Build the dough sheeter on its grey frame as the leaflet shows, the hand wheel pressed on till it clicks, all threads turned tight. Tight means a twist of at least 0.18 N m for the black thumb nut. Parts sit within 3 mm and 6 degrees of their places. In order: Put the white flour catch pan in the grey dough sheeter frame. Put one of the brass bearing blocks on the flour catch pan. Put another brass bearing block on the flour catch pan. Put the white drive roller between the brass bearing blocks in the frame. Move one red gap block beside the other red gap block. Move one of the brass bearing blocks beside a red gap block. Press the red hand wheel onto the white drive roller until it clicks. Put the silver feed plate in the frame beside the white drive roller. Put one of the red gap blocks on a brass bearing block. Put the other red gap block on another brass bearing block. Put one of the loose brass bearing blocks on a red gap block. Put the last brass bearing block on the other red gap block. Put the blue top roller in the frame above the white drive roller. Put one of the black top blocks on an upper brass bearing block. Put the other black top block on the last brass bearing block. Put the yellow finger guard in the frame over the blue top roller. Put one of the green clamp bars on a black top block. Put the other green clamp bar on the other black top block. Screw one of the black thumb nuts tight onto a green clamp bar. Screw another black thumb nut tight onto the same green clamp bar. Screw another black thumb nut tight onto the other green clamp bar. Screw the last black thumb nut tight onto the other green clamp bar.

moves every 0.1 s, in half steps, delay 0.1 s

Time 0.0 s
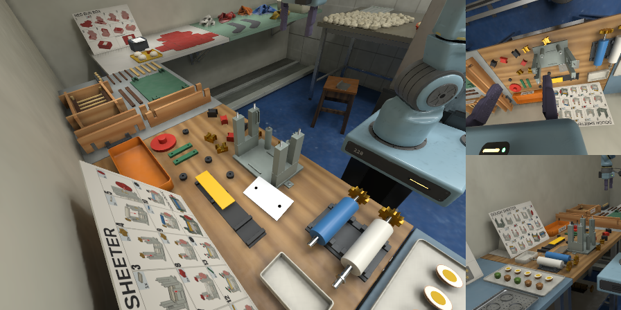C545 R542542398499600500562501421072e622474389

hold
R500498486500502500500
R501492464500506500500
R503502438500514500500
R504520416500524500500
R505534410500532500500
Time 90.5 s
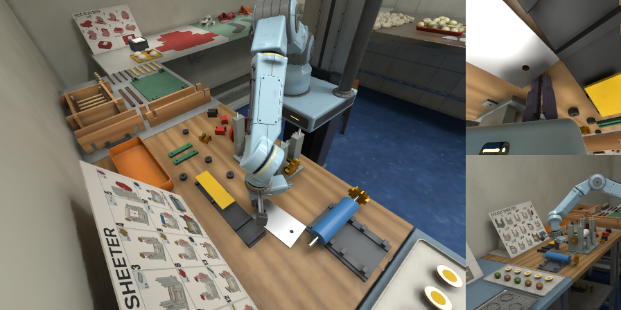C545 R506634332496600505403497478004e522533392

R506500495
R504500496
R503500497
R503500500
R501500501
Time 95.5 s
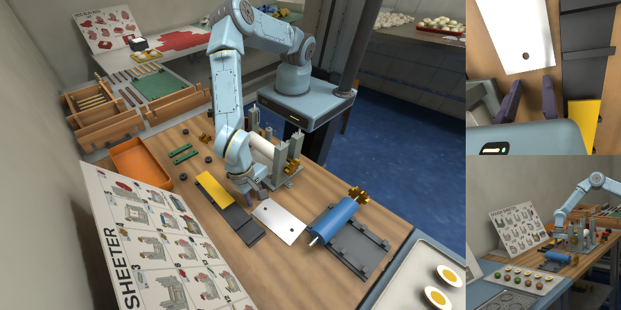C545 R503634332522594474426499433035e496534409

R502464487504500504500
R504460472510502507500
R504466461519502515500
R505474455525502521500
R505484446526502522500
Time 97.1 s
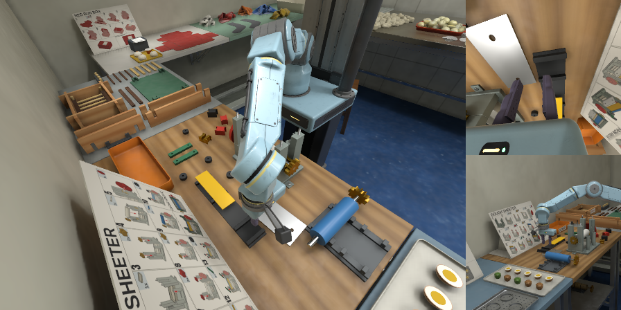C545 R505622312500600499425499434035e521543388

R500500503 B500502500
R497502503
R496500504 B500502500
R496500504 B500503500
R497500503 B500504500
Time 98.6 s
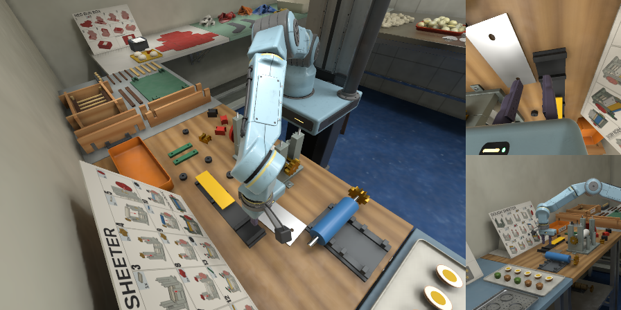C545 R505622312500600498425499434035e521539386

R490502512 B500507499
R491500514 B500507500
R491500514 B500508500
R490498512 B500509500
R488500514 B500509500
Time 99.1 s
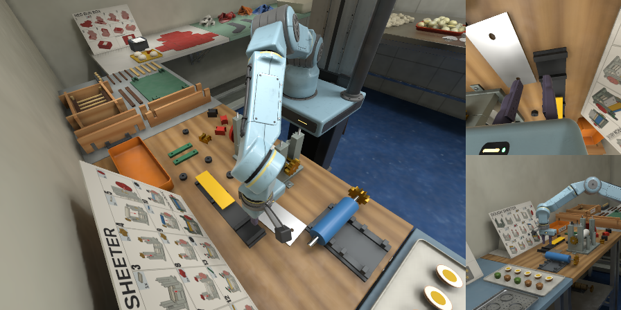C545 R505622312500600498425499434035e521537386

R487500515 B500509500
R487500515 B500510500
R489500515 B500510500
R488500516 B500510500
R487500518 B500510500
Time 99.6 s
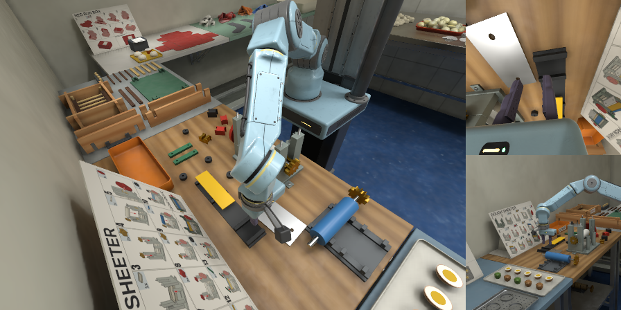C545 R505622312500600498425499434035e522534384

R485500516 B500511500
R487500518 B500512500
R487500518 B500512500
R485500519 B500512500
R484500518 B500512500
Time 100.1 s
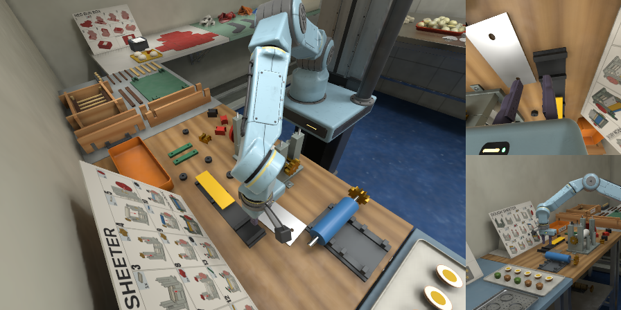C545 R505622312500600498425499434035e523531382

R482500519 B500512500
R485500519 B500512500
R485500522 B500513500
R482500522 B500514500
R482500522 B500514500
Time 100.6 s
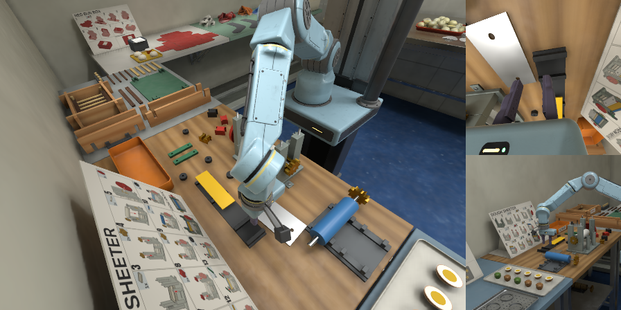C545 R505622312500600498425499434035e525529381

R482500522 B500514500
R482500522e484494518 B500514500
R482500522 B500514500
R482500525 B500515500
R482500522 B500515501
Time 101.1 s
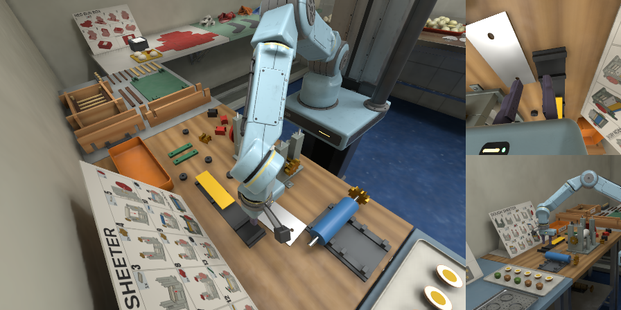C545 R504622312500600498425499434035e526527379

R482500522 B500515501
R481500523 B500515500
R479500525 B500516499
R481500526 B500516500
R481500526 B499516500
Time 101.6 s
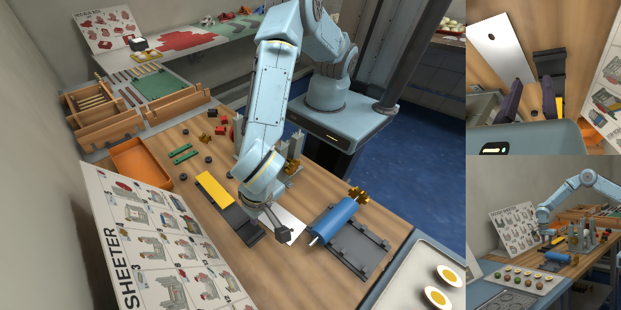C545 R504622312500600498425499434035e528524376

R481498526 B499516500
R481500526 B501516500
R476502525 B501516500
R478500526 B499517500
R483498526 B499517500
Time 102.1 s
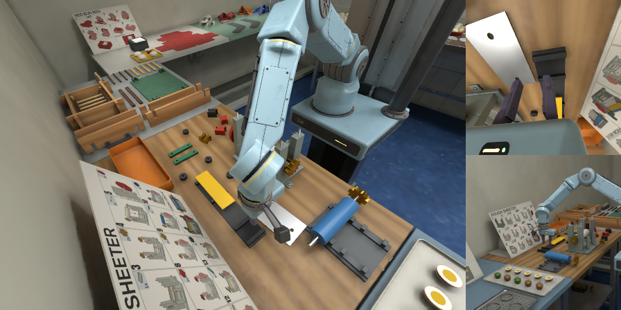C545 R504622312500600498425499434035e531522374

R481500526e482498522 B500517500
R478502526e481498523 B500517500
R478500529e485496519 B500517500
R478500526 B500517500
R478500526 B500517500
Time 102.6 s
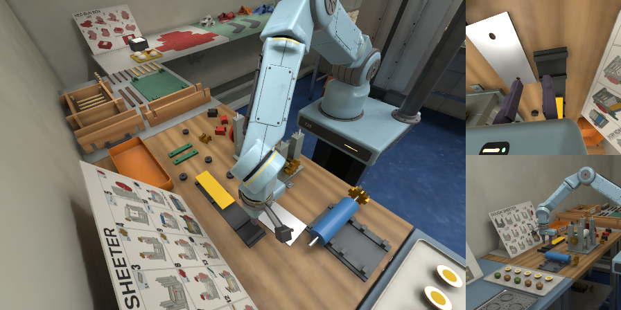C545 R505622312500600498425499434035e533521372

R479498527 B500517501
R479500527 B500517500
R479500527 B500517500
R476500527 B500518500
R478500526 B500518500
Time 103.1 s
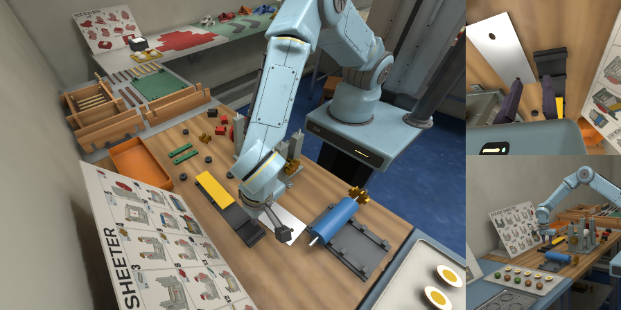C545 R504622312500600498425499434035e536520370

R478502526 B500518500
R478500529 B500518500
R479500527 B500517500
R478500529 B500517500
R478500529 B500518500
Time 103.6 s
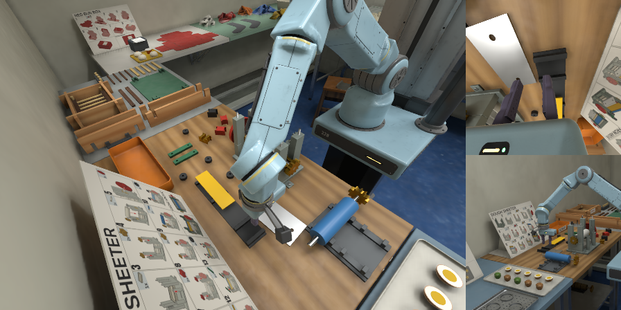C545 R505622312500600498425499434035e539519367

R481500526 B500518500
R476500527 B500518500
R476500527 B500517500
R479500527e485502525 B500517500
R479500527e485504525 B500518500
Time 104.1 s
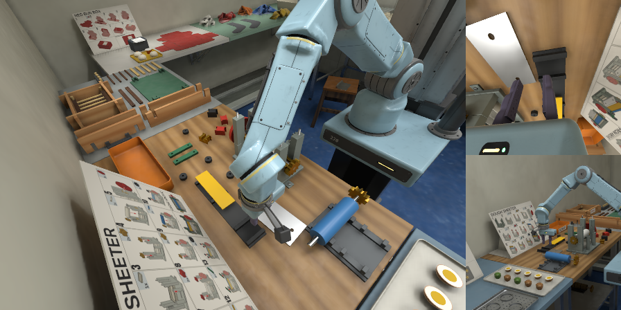C545 R504622312500600498425499434035e542519364

R478500526e488502519 B500518500
R479500525e491500517 B500517500
R479500527 B500517500
R478500529 B500517500
R478500526 B500517501
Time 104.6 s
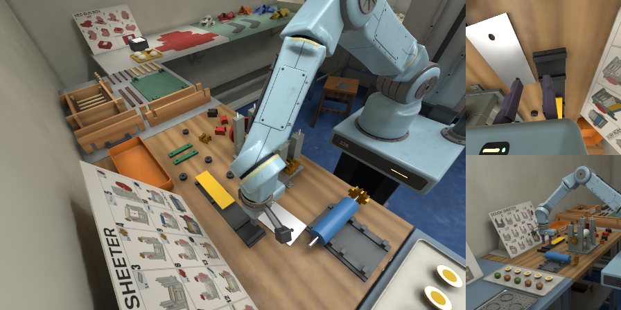C545 R504622312500600498425499434035e545519362

R479500525 B500517501
R479500527 B500517500
R480500526 B500517500
R479500527 B500517500
R479500525 B500517500
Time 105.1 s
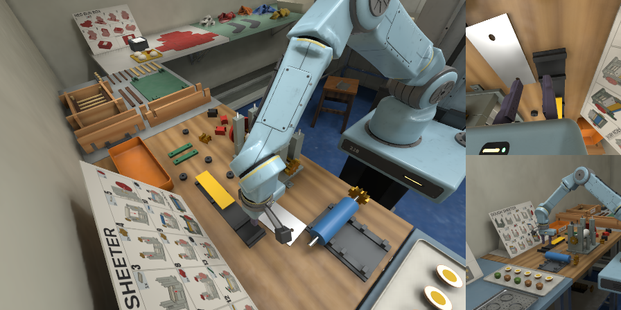C545 R504622312500600498425499434035e549519359

R479500525 B500516500
R479500525499502499500 B500516500
R479500525 B500516500
R481500523 B499516500
R480500526 B499516500
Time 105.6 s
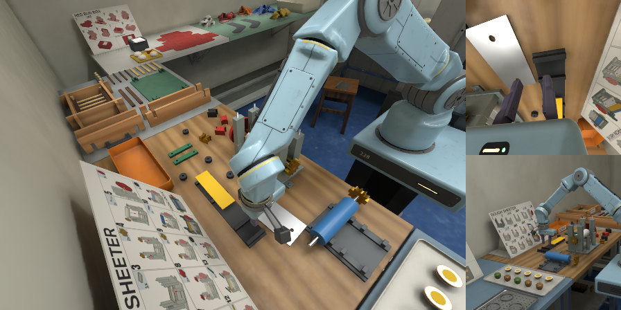C545 R504622312500600498424499435035e553521356

R482500525 B501515500
R481502523 B501515500
R479500525 B499515500
R482498522e491508519 B499515500
R482500522 B501515500
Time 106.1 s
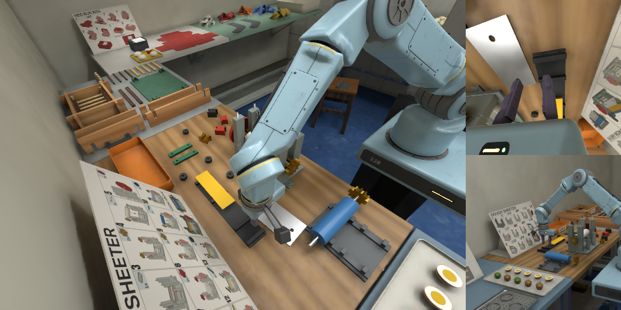C545 R505622312500600498424499435035e556522354

R481502523 B500514500
R484500521 B499514500
R483500523 B500514500
R482502519 B500514500
R484498521 B500513500
